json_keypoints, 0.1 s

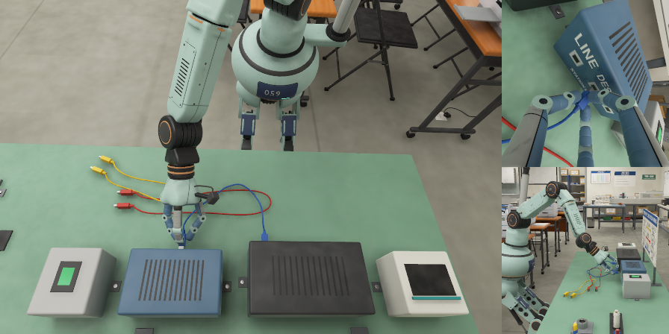R 600 -272 57, 72 -1 -70, 33 -88 35, 15, tips 0 -16 146, 12 7 145, -15 9 146. Base. Camera 806 -148 713, -53 6 -85, 2 100 6
{"arm": {"points": [513.6, -271.1, 140.4, 594.0, -256.7, 50.8, 605.4, -287.3, 62.9], "thumb": [0.0, -15.7, 145.7], "index": [11.7, 6.5, 144.5], "middle": [-14.6, 8.7, 145.7]}, "base": [0.0, 0.0, 0.000]}

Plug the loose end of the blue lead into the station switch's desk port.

{"arm": {"points": [519.5, -273.5, 136.5, 600.4, -260.7, 47.4, 610.7, -288.4, 58.3], "thumb": [0.0, -14.0, 145.0], "index": [12.1, 6.9, 144.6], "middle": [-12.5, 6.5, 144.5]}, "base": [-0.1, -0.1, 0.000]}
